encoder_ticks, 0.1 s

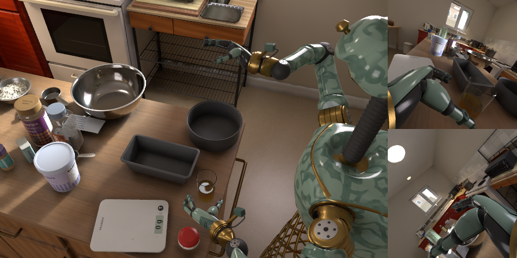R joints 145 68 65 133 32 68 -2, 455 -207 415, 85 52 9, 52 -85 -3, 81, tips 13 -10 103, 18 89 104, 3 90 105. L joints 60 70 87 131 -16 25 -21, 385 72 88, 16 -89 -42, -99 -17 0, 81, tips 13 10 103, 18 -89 104, 3 -89 105. Torso joints 733. Camera 265 560 947, 20 -65 -74, -95 -30 0
3702,2821,2790,3558,2411,2819,2025,81,13,-10,103,18,89,104,3,90,105,2731,2841,3042,3540,1866,2327,1810,81,13,10,103,18,-89,104,3,-89,105,733

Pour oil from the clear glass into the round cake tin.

3712,2815,2789,3548,2423,2816,2020,81,13,-10,103,18,89,104,3,90,105,2745,2848,3041,3550,1893,2328,1793,81,13,10,103,18,-89,104,3,-89,105,725
